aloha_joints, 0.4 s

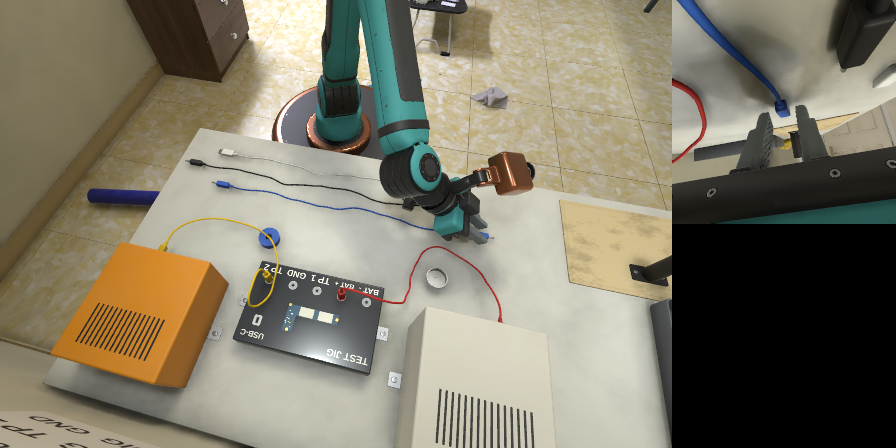R joints -26 9 114 62 52 -104, 622 441 22, -1 77 -64, -100 -2 -1, 26. Camera 998 236 607, -48 -13 -87, -25 97 -1
[-0.446, 0.149, 1.982, 1.083, 0.907, -1.812, 0.23]

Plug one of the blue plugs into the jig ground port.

[-0.447, 0.154, 1.988, 1.090, 0.902, -1.823, 0.23]
